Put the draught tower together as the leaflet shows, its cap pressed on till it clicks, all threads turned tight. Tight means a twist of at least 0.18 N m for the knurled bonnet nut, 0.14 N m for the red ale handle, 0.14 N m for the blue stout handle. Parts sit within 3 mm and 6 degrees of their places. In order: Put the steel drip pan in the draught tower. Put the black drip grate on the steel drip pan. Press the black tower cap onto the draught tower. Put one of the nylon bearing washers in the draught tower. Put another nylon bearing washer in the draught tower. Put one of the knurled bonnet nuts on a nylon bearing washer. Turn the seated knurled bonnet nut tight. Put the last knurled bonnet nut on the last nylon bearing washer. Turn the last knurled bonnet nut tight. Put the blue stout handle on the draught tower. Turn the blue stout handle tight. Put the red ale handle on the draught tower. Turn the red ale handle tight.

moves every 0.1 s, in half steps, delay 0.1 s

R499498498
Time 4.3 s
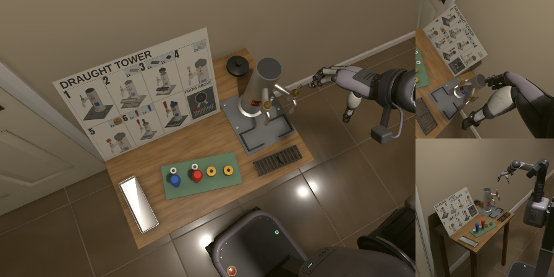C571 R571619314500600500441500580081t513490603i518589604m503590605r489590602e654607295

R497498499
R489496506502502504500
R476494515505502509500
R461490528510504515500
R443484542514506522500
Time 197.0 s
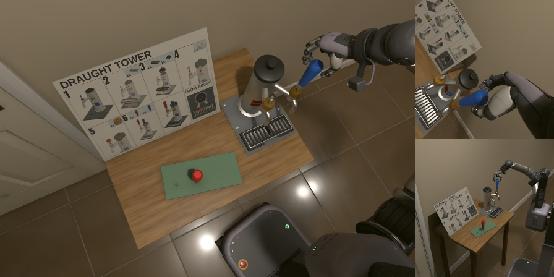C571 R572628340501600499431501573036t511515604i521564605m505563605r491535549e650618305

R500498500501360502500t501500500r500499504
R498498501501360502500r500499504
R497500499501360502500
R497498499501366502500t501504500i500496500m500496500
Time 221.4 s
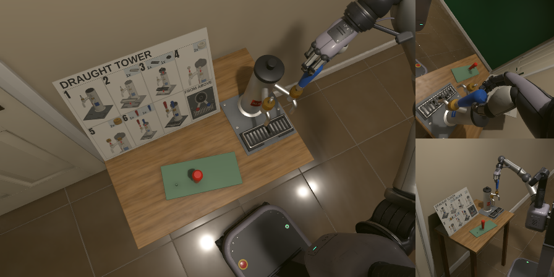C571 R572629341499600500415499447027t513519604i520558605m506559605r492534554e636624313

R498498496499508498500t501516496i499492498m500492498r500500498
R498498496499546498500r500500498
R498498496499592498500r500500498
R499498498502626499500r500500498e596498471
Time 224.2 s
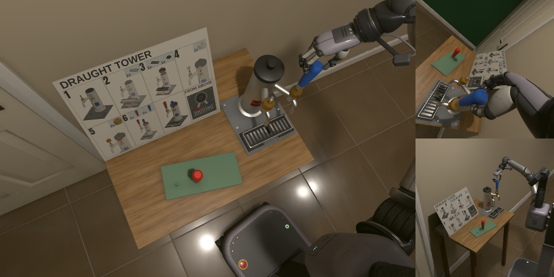C571 R572629341501600500402501483036t512515604i520564605m505564605r492534555e647623310

R496500497501438502500i500496500
R499498498500484500500t500504500i500496500m500495500
R501498497500520500500t500502500i499500500m500499500
R499498498500566500500t500507499i499498500m500497499r500500499e554506491
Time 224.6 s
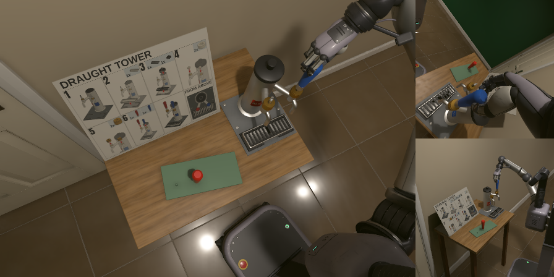C571 R572629341500600500413500451028t513518605i520559605m505558606r492533555e637623313

R499500498500604500500t501514497i499496499m500495498r500500497
R501498497500632500500t502517495i500493498m500493497
R500498496500642500500t502516496
R497498495501644502500t502516496i499491498m500491497r500500498e547472461
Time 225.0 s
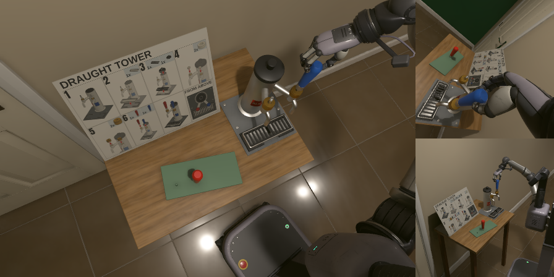C571 R572629341501600500400501506026t512521604i520559605m505558605r492533553e647623310

R497498495501644502500r500500498
R496498497503646501500t503516496r500500498
R496498497503646501500t504516496r500500498e467436461
R496498497503648501500
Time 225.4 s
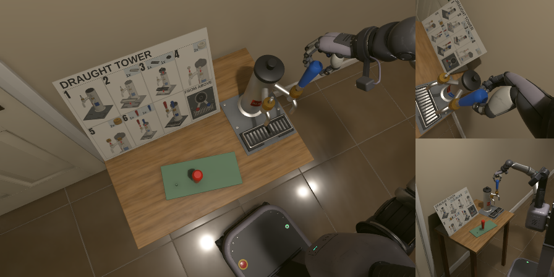C571 R572629341501600499436501577025t511521604i520558605m505558605r492533551e652617303

R498498496503648501500r500500498
R498498496502648499500e398438462
R498498496502640499500t503512497i499494499m500493498
R496498497501596497500t501504499i500498499m500498499r500500501
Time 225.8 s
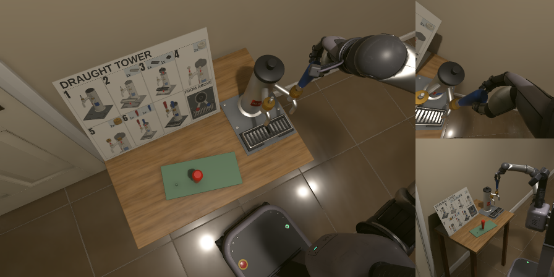C571 R572629341499600499514501599025t512520604i520558605m505558605r492533549e641606297

R496498497501540497500t499499500i500501500m500501500
R499498498501472497500t500498500i500502500m500502500
R499498498500420500500t500497500i500503500m500503500e567524519
R499498498500390500500t501496500i500504500m500504500
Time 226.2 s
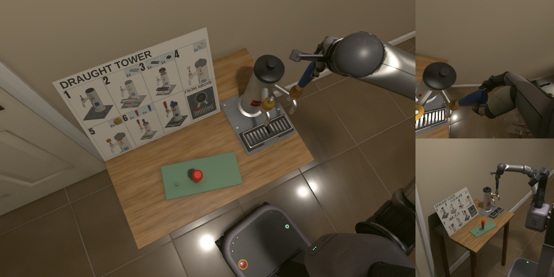C571 R572629341500600500533500594029t511518604i520560605m505560605r492533550e633603294

R501498497500378500500t500497500i500502500
R501498497502376499500i500501500r500500501e581562536
R498498496501374502500t501499500i500501500m500501500r500500503
R498498496501374502500r500500504
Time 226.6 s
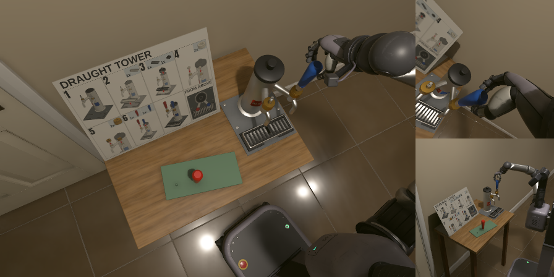C571 R572629340501600500466501594035t511515604i520563605m505563605r492533550e647610299

R499498498501374502500r500500504
R499498498501374502500
R500498500500374500500r500500502e488542536
R498498501500374500500
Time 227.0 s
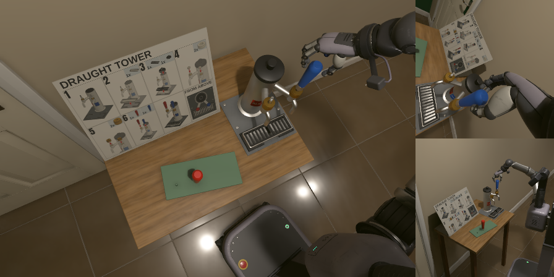C571 R572629340500600499412500548036t512515604i520564605m505564605r492533554e653619305

R498500501500374500500
R497500499501374502500
R496500497501380502500t500504500i500496500m500496500
R498498496501408502500t500505500m500495500
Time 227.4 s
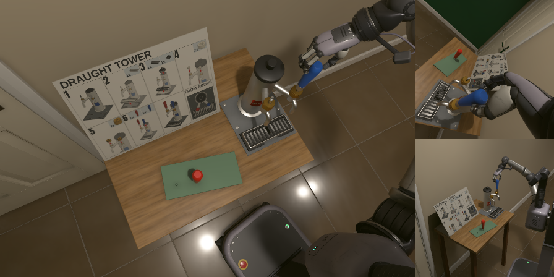C571 R572629341501600500402501479036t512515604i520564605m505564605r492533555e646623310

R498498496501442502500i500496500m500495500
R499498498501472502500t500501500i500496500m500495500
Rt500501500i499500500m500499500
Rt500508499i499498500m500497499r500501499
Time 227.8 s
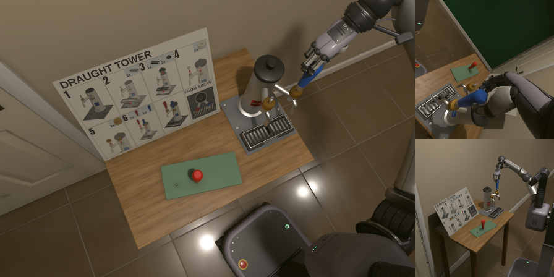C571 R572629341499600500415499448028t513518604i520559605m505559606r492533555e636623313

Rt501514497i499495499m500495498r500500497
Rt501517495i500493498m500493497
R498500496t501517495i500491498m500491497r500500498
Rt500514497i499493499m500492498r500500498
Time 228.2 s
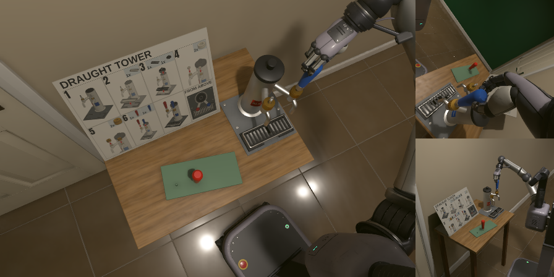C571 R572629341499600500415499447025t513520604i520558605m505558605r492534553e636623313

Rt500511498i499495499m500494498r500500498
Rr500500498
R498500496499524498500t501519495i499492498m500492497r500500498e521506500
R499500498499568498500t501521494i499491498m500491497r500500498
R499498498500610500500t501523493m500490497r500500498
R501498497500634500500t502521494m499491497r500501498
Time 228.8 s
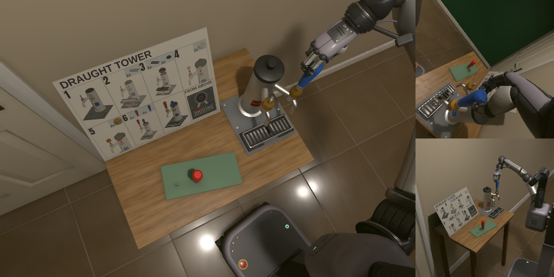C571 R572629341500600500409500458025t512520604i520557605m505557605r492534550e639624312

R498498496501626502500t503522493i499490497m499490496e572492468
R498498496501600502500t504524492i499489497m499488495
R499498498501576502500t504527490i498487496m500486494r500501499
R499498498501564502500t505528489i498487496
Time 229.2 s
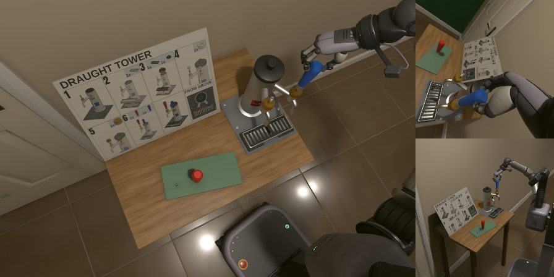C571 R572629341501600500404501526025t512520604i520557605m505557605r492535548e651622307

R498498496500560500500t504525491i498488496m500488495
R498498496500558500500t503520494i499491498m499490497r500501499
R498498496500556500500
R499498498500556500500t504523493i498489497m499489496
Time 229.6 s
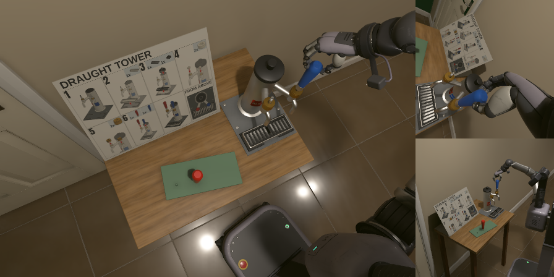C571 R572629341500600500419500558024t512521604i520557605m505558605r492536547e653619304

R499500498500556500500t504520494i498490497m500490496
R499500498500556500500t504521493m500489496e486478487
R499500498500558500500t503520494m500490496
R499498498500558500500t504521493m500489496
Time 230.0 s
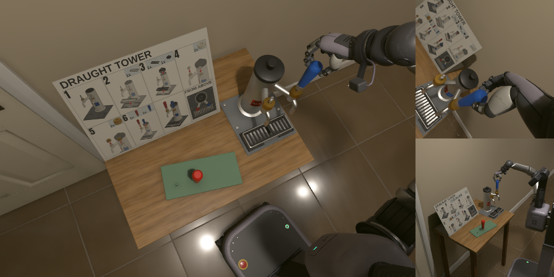C571 R572629341500600500441500581025t512521604i520558605m505558605r492536546e652615302

R499498498502558499500t505524492i499488497m500488496
R499498498502556499500t506527490i499487496m500486494
R499498498500550500500t507528489i498486496m499485494
R499498498500540500500e476484493
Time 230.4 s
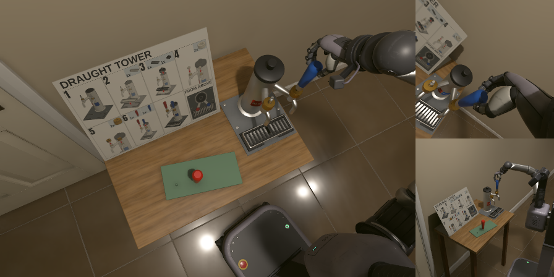C571 R572629340500600500470500595024t510521604i521557605m505558605r492536546e648610299

R499498498500530500500t510528490i497487496
R501498497500522500500
R501498497500520500500
R501498497500494500500t512528489
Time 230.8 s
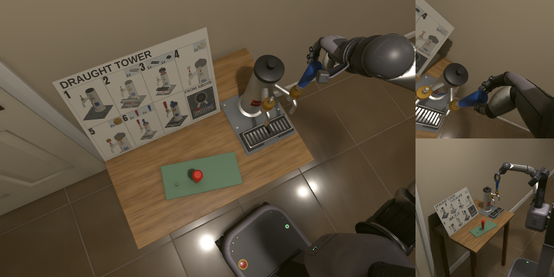C571 R571629341500600500489500599024t508521604i520556605m505558605r492536546e644608298

hold
hold
hold
hold
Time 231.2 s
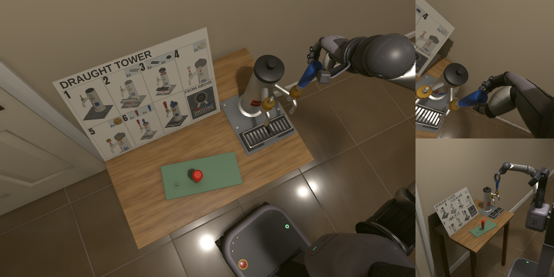C571 R572629341499600500486500599024t510521604i520557605m504558605r492536546e645608298

Rt506515496i499493498m500492497
R499496498t500499500i500499500m500499500
Rt500498500i500501500m500501500
Rt500498500i500503500m500503500
Rt501497500i500504500m500504500
Rt501493500i500508500m500508500r500499502
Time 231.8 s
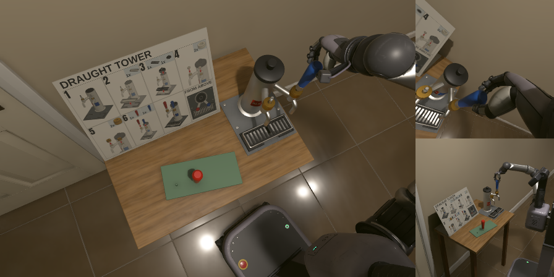C571 R572629341500600500486500599029t510518604i520558605m505560606r492536546e645608298

R498494496t502492500i500508500r500499504
R498488496t502494500r500499505
R498474496t502498500r500499505
R499466498m501501500r500499505
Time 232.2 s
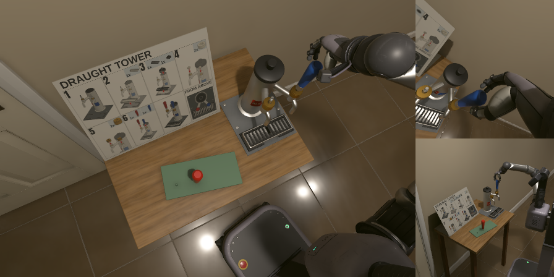C571 R572628340500600500486500599043t511511604i520567605m505567606r492535550e645608298

R499470498r500499504
hold
hold
hold
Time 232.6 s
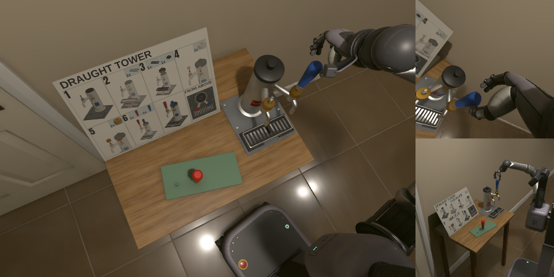C571 R572623340500600500486500599044t513511604i520568605m505568606r492534555e643607296

hold
R486500496500496500500
R470504491500492500500
R444514480500484500500
